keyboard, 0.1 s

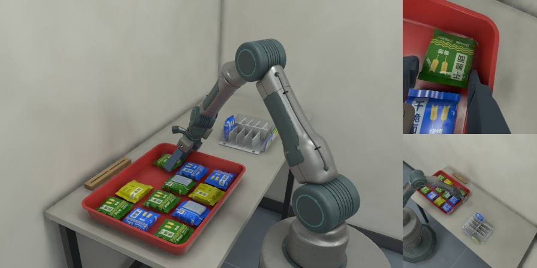R -70 749 1216, -34 89 31, 54 -8 84, 90. Base. Camera 770, 1 46 89, 100 -2 0

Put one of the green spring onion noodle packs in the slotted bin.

> a3 r1 s4 x40
